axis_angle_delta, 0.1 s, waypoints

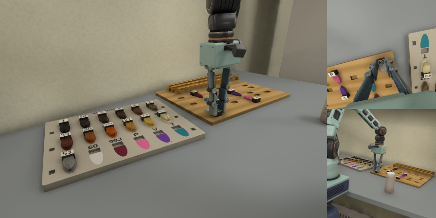R 490 -54 39, -3 0 -100, 12 99 0, 23. Base. Camera 156 405 275, 73 -56 -40, -62 -78 -4

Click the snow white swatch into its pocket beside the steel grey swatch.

position: 0.0 0.2 2.2; gripper: 0.0
base: 0.0 0.0 0.0
